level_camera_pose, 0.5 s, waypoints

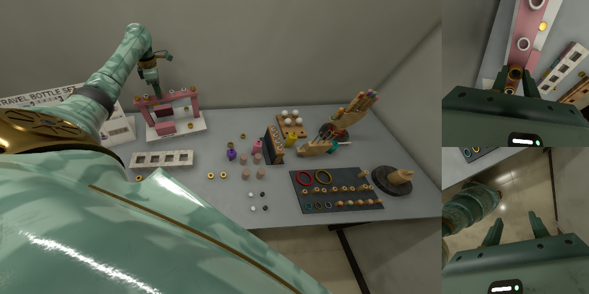R 479 393 -45, -1 100 0, 100 1 -7, 54. L -279 444 598, -1 100 -1, 30 -1 -95, 31. Base. Head 35 56. Camera 665, 0 83 56, 100 0 0
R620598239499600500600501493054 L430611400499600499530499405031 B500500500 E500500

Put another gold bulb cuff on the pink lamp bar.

L430613399499600499530499405000
